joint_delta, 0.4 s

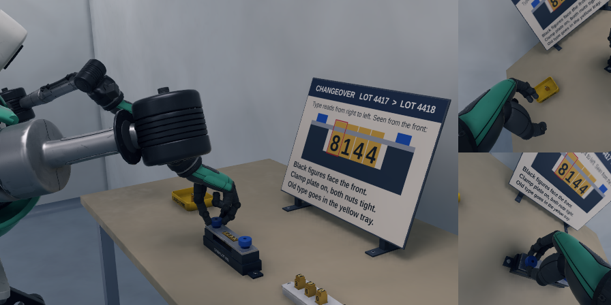R joints 115 39 -113 119 58 -74 97, 495 -86 67, 0 2 -100, 99 -17 0, 18, tips 15 31 124, 25 64 126, 6 64 125, -10 43 56, -22 41 51. L joints 79 66 -56 136 63 -91 63, 436 185 165, 0 -1 -100, -100 -1 0, 51, tips 15 -14 124, 23 -80 126, 6 -79 125, -10 -40 66, -21 -39 59. Torso joints 232. Base. Camera 11 -1055 511, 46 85 -27, 87 -48 -4

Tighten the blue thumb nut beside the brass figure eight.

R450318541309673212926485t505527489i496484494m499487495r500499500l501500500 L496500496499495504501501t500500500r500500500l500500499 T503 B500500500
